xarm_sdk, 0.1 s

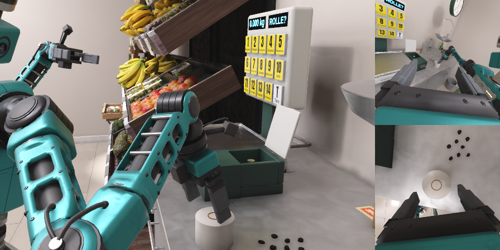R 231 -473 92, 28 -13 -95, -41 -91 0, 94. L 425 106 358, -13 -99 -7, -98 11 18, 94. Camera -291 -775 399, 81 54 -24, 55 -83 0
right.set_servo_cartesian([230.7, -473.1, 91.5, 179.9, -17.8, -24.2])
right.set_gripper_position(850)
left.set_servo_cartesian([425.1, 106.3, 357.9, 111.5, -79.0, -28.4])
left.set_gripper_position(850)

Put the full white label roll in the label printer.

right.set_servo_cartesian([243.3, -477.9, 74.5, 180.4, -18.1, -24.3])
left.set_servo_cartesian([425.2, 106.3, 357.9, 111.5, -79.0, -28.4])
